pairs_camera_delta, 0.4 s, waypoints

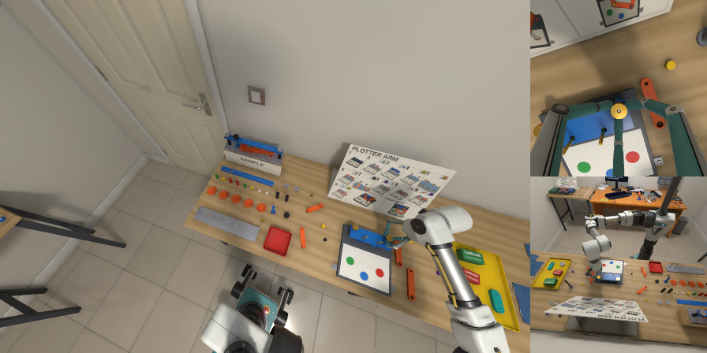R 550 274 784, 0 49 87, 39 80 -45, 22, tips 0 -17 199, 15 9 199, -15 9 199. Base. Camera 1679, -1 -50 -87

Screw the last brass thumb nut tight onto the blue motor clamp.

position x=-1 y=-3 z=-5 rotation rx=-0.1 ry=-2.8 rz=-4.8 grip=+4 thumb thumb_x=+0 thumb_y=-2 thumb_z=+0 index index_x=+1 index_y=+1 index_z=+0 middle middle_x=-1 middle_y=+1 middle_z=+0 | base forward=+0 left=+0 turn_left=+0.0
